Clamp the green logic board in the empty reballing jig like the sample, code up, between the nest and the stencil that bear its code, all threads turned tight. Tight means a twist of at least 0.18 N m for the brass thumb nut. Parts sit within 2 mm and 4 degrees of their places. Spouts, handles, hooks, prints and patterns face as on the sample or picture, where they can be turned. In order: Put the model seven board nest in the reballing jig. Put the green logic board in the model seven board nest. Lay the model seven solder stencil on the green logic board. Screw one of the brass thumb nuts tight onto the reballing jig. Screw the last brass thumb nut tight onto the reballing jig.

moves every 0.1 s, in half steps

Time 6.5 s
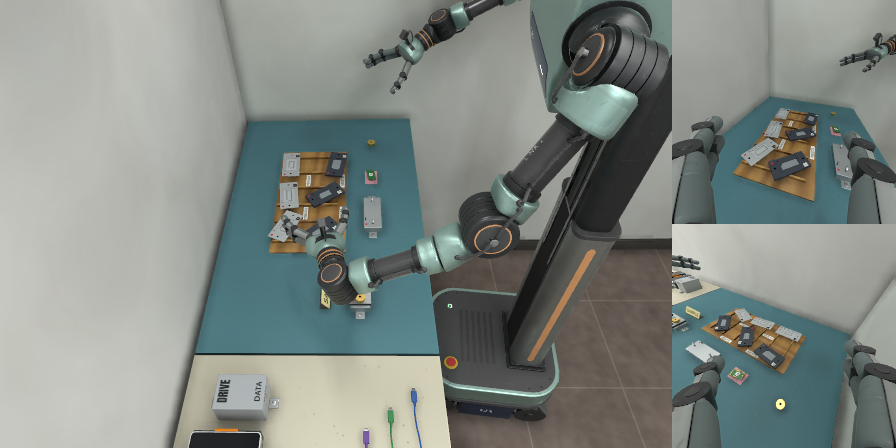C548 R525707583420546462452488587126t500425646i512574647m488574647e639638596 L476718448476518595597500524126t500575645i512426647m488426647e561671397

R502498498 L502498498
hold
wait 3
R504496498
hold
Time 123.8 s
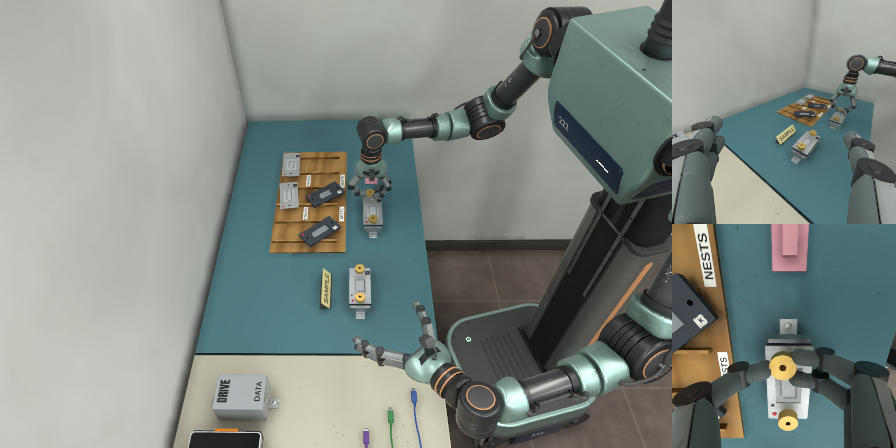C548 R513762509500600500600500503016t500480630i512515631m488512630e592705524 L515718373443519580582500558126t500575645i512426647m488426647e624704352

R508502500500498500500
R512504498
R512506498500498500500
hold
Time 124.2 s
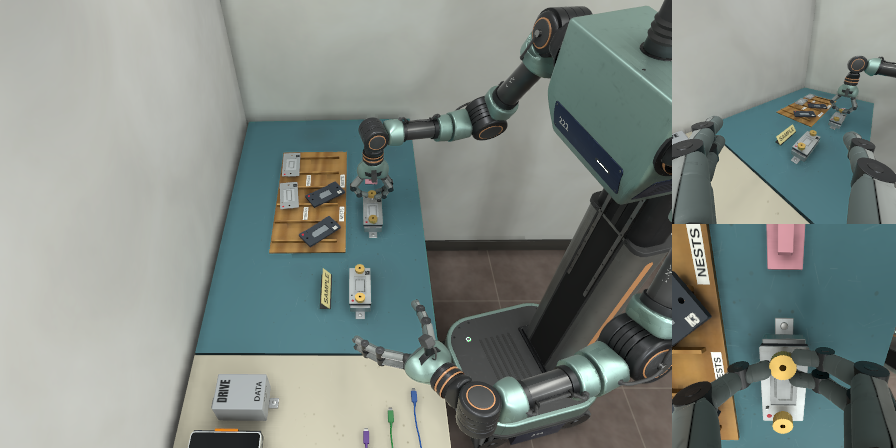C548 R515764509500600500600500504016t500480630i512515631m488512630e593706524 L516718373443519580582500558126t500575645i512426647m488426647e624704352

R502504500
R500504500
R502506500
R502506502
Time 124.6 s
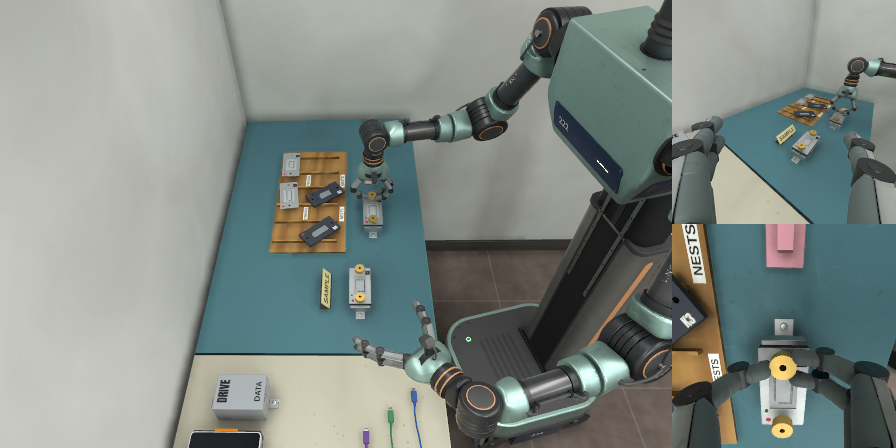C548 R515765509500600500600500504016t500480630i512515631m488512630e593706524 L515718373443519580582500558126t500575645i512426647m488426647e624704352

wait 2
Rt500506497
Rt500505498
R500502500500502500500t500508497i500491496m500494497
R500502500500518500500t500514493i500486493m500489494
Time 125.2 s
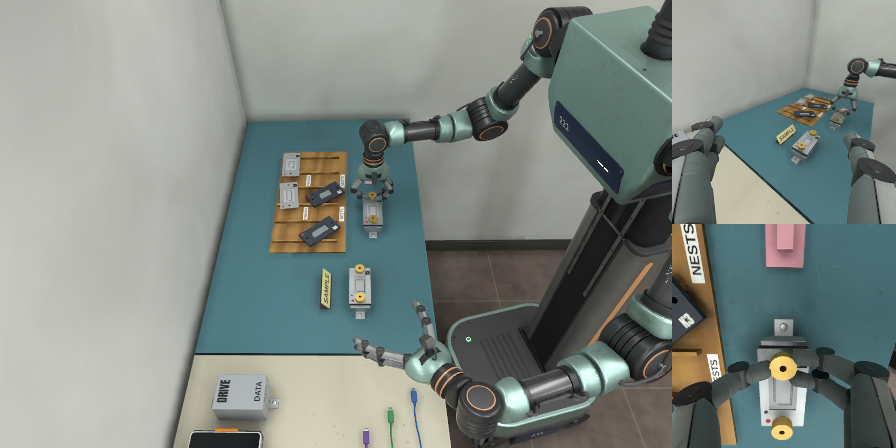C548 R515765509500600500600500504016t500480629i512515631m488512630e593706524 L516718373443519580582500558126t500575645i512426647m488426647e624704352

R500500500498542500500t500519488i500482489m500485490
R500500500498576500500t500519488
R498500500500600500500t500520488i500481489m500485491
R498498500500612500500t500516492i500484492m500488494
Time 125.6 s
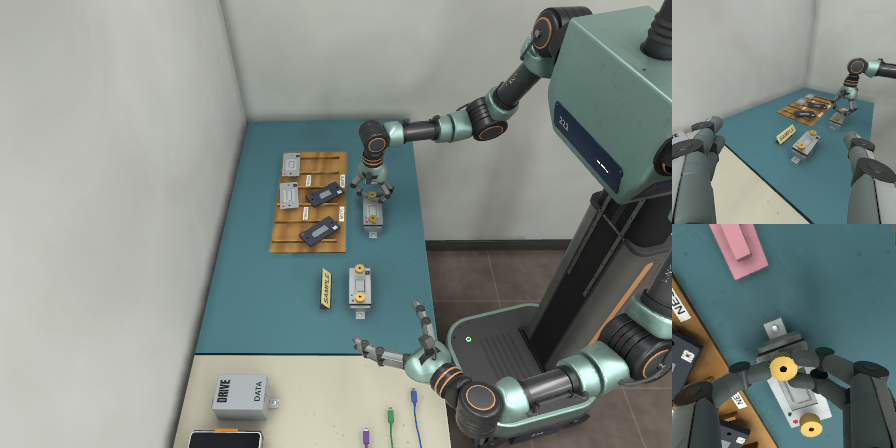C548 R514765509500600500590500457014t500482629i512515630m488510629e593706524 L515718373443519580582500558126t500575645i512426647m488426647e624704352

R500498500500614500500
R500500502500618500500t500518490i500482491m500487493
R500500502500616498500t500520488i500481489m500486491
R500500502500618498500t500518490i500482491m500487493
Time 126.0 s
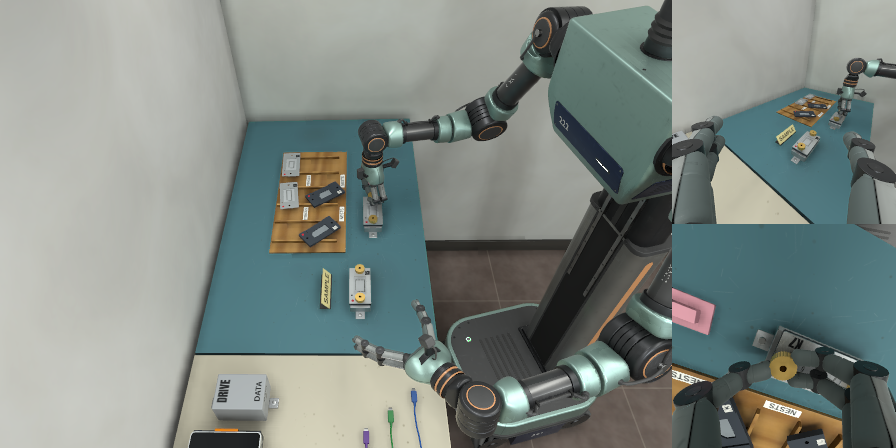C548 R514765509500600500532500405014t500481629i512515630m488510629e592706523 L516718373443519580582500558126t500575645i512426647m488426647e624704352

R500500502500618500500t500520488i500481489m500486491
R500500502500616500500
R502500502500616500500
R502498502500618500500i500481490m500486492
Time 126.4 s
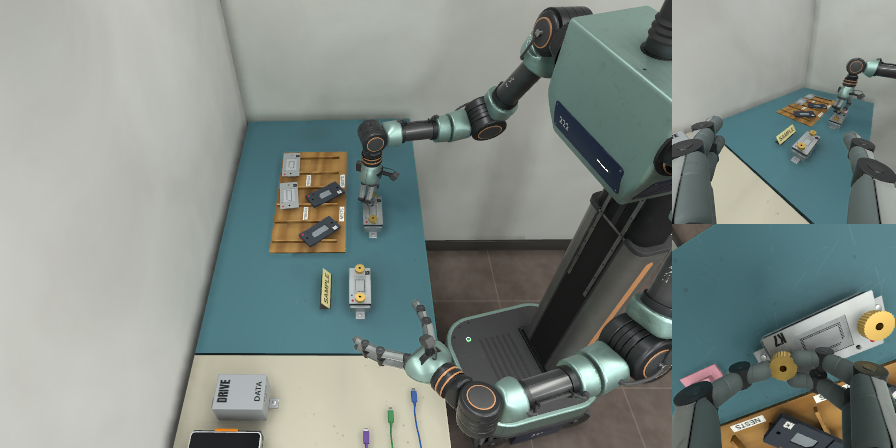C548 R514765510500600500451500413014t500481629i512514630m488510629e592706524 L516718373443519580582500558126t500575645i512426647m488426647e624704352

R502498502500616500500
R502500502500616500500
R502500502500616500500
R502498500500618500500
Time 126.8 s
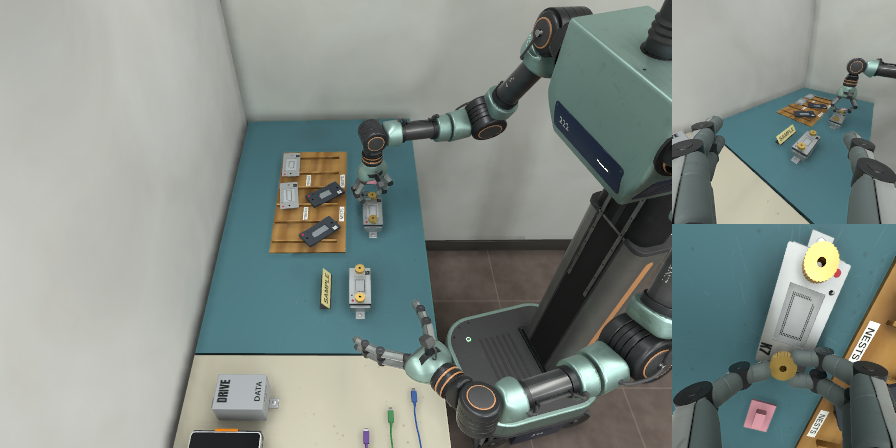C548 R514765510500600500403500477014t500481629i512514630m488510629e592706524 L516718373443519580582500558126t500575645i512426647m488426647e624704352

R502498500500618500500
R502500500500618500500
R502500500500616500500
R502498498500618500500
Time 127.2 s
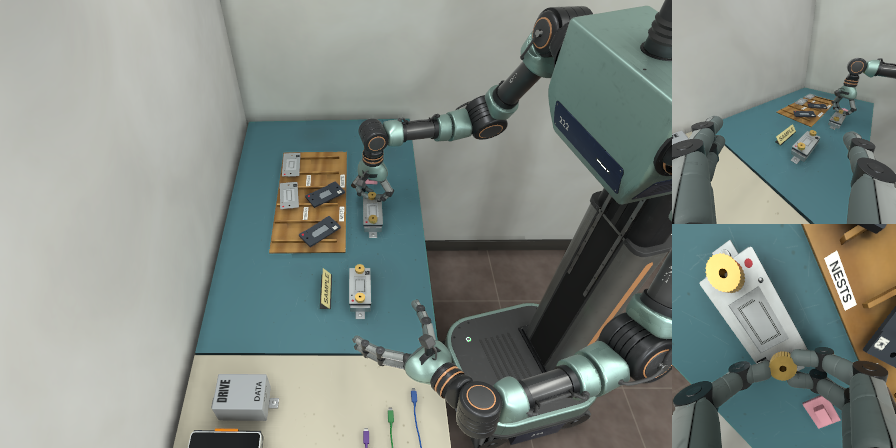C548 R515765510500600499417500556014t500481629i512514630m488510629e593706525 L516718373443519580582500558126t500575645i512426647m488426647e624704352

R502498498500618500500
R502500498500620500500
R502498498500618500500
R502498498500618500500
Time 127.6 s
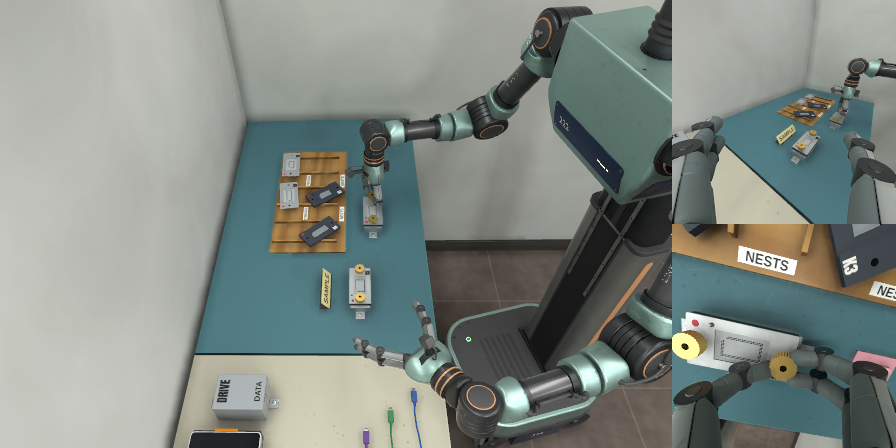C548 R515765510500600499485501599014t500481629i512514630m488510630e594706525 L516718373443519580582500558126t500575645i512426647m488426647e624704352

R500498498500616498500
R500496498500618498500
R500494498500616500500
R500492498500616500500
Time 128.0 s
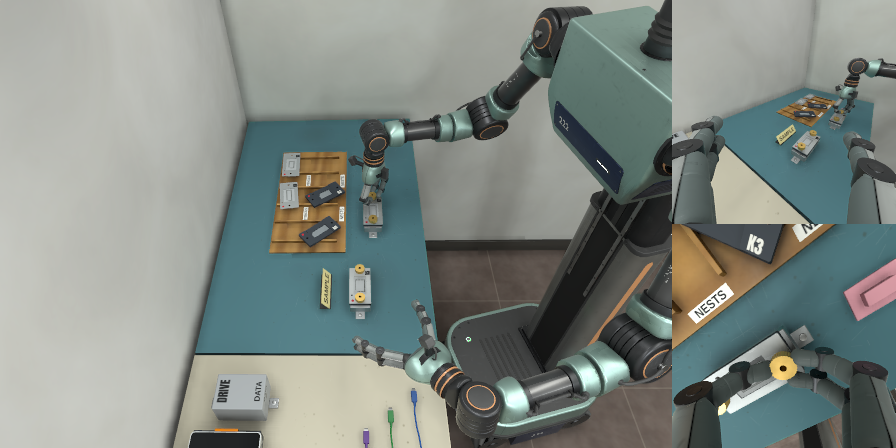C548 R515765509500600499562501579014t500481629i512515631m488510630e594706524 L515718373443519580582500558126t500575645i512426647m488426647e624704352

R500490498500610500500
R500490500500572500500
R500492500500530500500
hold
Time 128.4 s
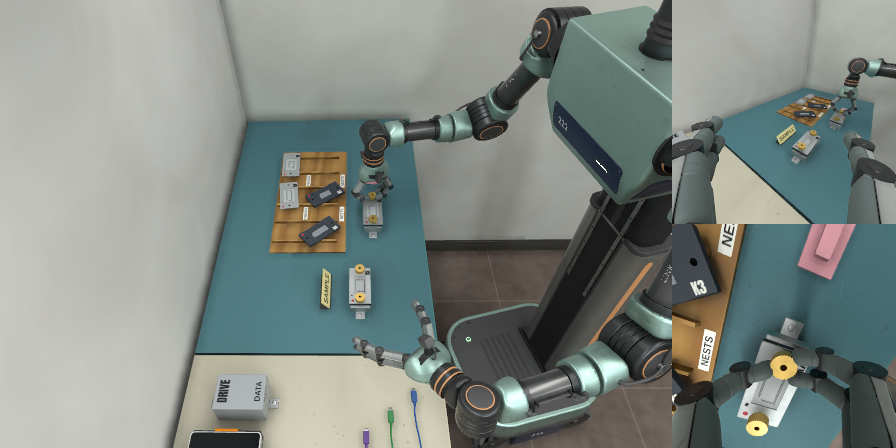C548 R515765509500600500593500537014t500482630i512515631m488510631e594706524 L515718373443519580582500558126t500575645i512426647m488426647e624704352

Ri500480488m500485490
R502492500500498500500t500515491i500485491m500488492
Rt500505498i500494498m500496498
R500492500500498500500t500499500i500501500m500501500
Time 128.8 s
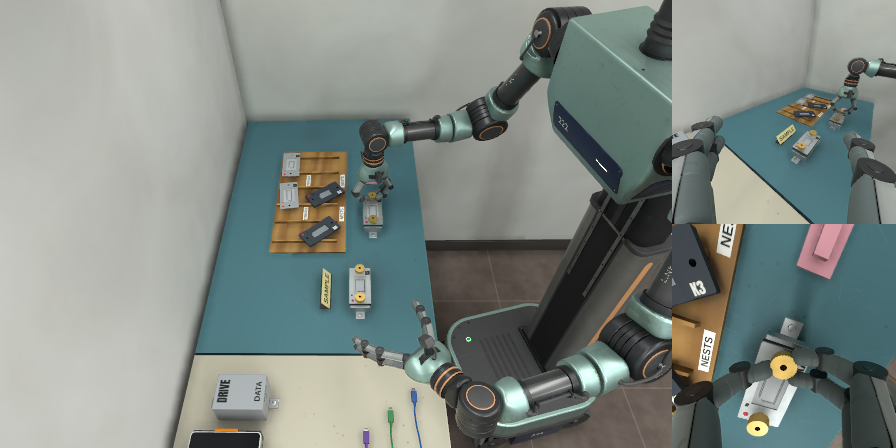C548 R515765509500600500593500537014t500481630i512515631m488511631e593706524 L515718373443519580582500558126t500575645i512426647m488426647e624704352

R500492502500496500500t500498500i500502500m500502500
R500496502500490500500t500497499i500502499m500503499
R498498502500480500500t500496499i500503499m500503499
R498500504500464500500t500495499i500506499m500510498
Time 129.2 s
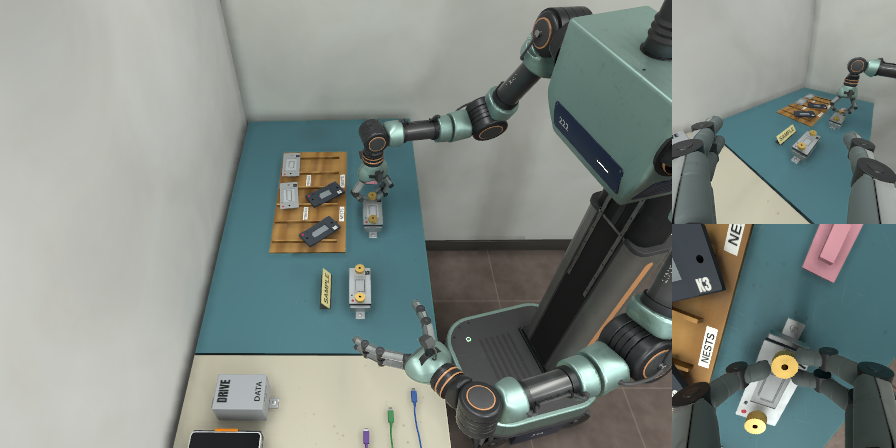C548 R514765509500600500590500543022t500478630i512519632m488515632e593706524 L516718373443519580582500558126t500575645i512426647m488426647e624704352

R500498502500432500500t500498500i500506499m500510498
R502498502500402500500i500504499m500510498
R504500500500386500500t500501500i500500499m500504499
R504500500500384500500i500499500m500499500
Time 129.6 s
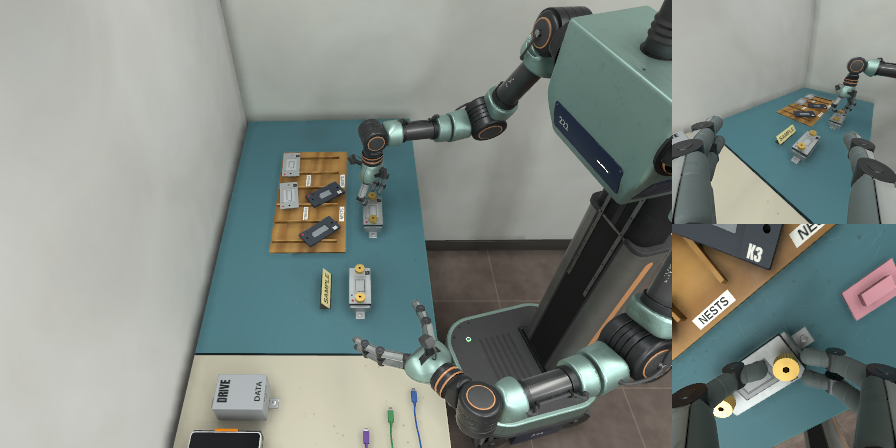C548 R514765509500600500548500588031t500476630i512524631m488525630e593706524 L515718373443519580582500558126t500575645i512426647m488426647e624704352

R504500500500384500500t500501500
R504498500500382500500i500499500
R504498500500384500500
R504498500498384500500
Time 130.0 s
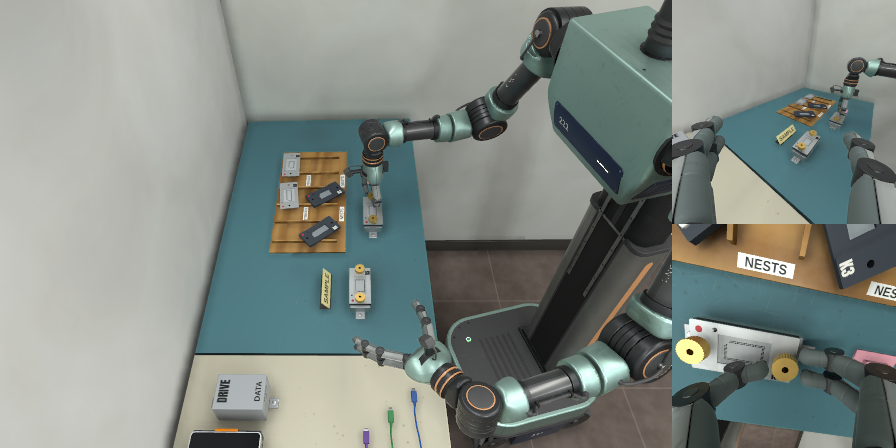C548 R514765509500600500469500595029t500477630i512523631m488523630e593706524 L515718373443519580582500558126t500575645i512426647m488426647e624704352

R502498502498382500500
R502498502500382502500
R502498500500382502500
R502498500500382500500
